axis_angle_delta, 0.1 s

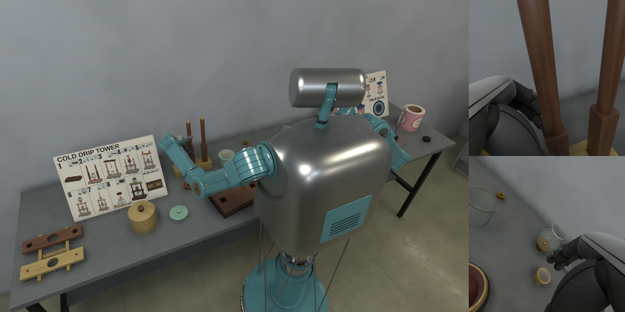R 360 -309 212, -2 0 -100, 100 0 -2, 96, tips 15 -12 123, 21 106 124, 4 106 125. L 612 281 138, 1 -54 -84, -100 -1 0, 48, tips 15 -15 124, 21 -78 125, 4 -78 125. Base. Camera -531 572 1104, 68 -32 -65, -41 -91 2

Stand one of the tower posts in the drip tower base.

right position: 0.0 0.0 0.0
left position: 0.0 -0.3 -0.4; rotation: 0.35 -0.79 0.50 0.1; thumb: 0.0 -0.1 0.0; index: 0.0 0.0 0.0; middle: 0.0 0.0 0.0
base: 0.0 0.0 0.0
